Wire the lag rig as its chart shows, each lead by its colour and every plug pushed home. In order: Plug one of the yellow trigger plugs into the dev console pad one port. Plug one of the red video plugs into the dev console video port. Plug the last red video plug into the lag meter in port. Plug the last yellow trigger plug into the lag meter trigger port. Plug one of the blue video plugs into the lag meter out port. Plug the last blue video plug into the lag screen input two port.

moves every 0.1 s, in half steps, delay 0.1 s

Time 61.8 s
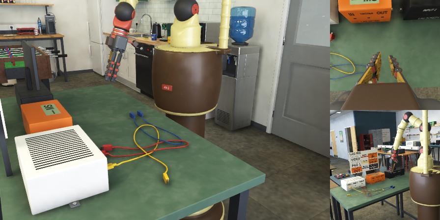C519 R436565551474595484447500585025e491409599

B491477500
B492480500
B494484500
B495489500
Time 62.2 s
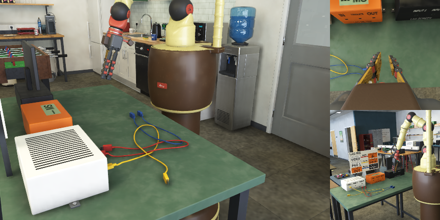C519 R430565560474595484447500585025e485409608

B497493500
hold
hold
hold
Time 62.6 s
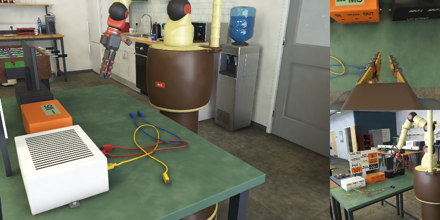C519 R428565563474595484447500585025e483409611

R505506487500498500500
R510514467502496501500
R517520436504498501500
R522518404506500502500
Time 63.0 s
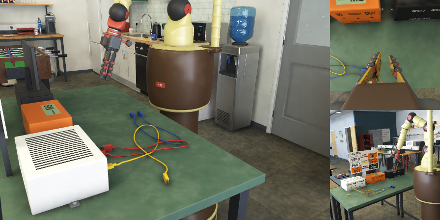C519 R429567560474595484446499584025e483411609

R529518381506504502500
R533516367506506502500
R534514366504508501500
R532512365501508503500
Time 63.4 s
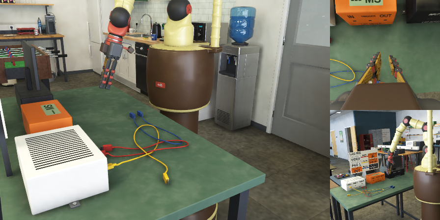C519 R434572537472596490448494585025e485419595

R532514367499508502500
R532514365499510502500
R532516365497510501500
R530518364496512501500
